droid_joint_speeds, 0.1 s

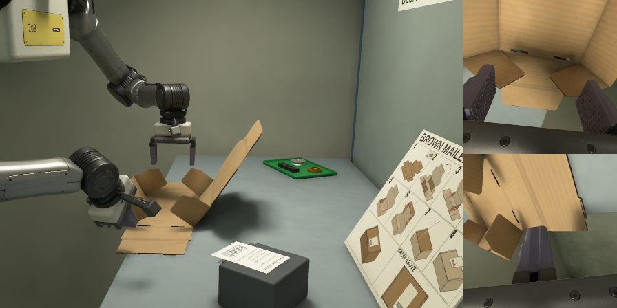R joints -1 44 -46 119 -135 47 -121, 291 -122 889, 19 62 -76, -18 -74 -65, 0. L joints 17 47 -50 124 42 -94 -30, 330 227 938, 0 0 -100, -100 -5 0, 93. Torso joints 508. Base. Camera 548 -1072 1253, -4 97 -22, 100 5 2

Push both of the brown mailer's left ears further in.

[-0.50, 0.40, 0.00, -0.30, 0.42, -1.21, -0.32, 1.00, -0.07, 0.02, -0.03, -0.16, -0.06, 0.19, -0.09, 0.01, 0.000, 0.000, 0.000, 0.00]
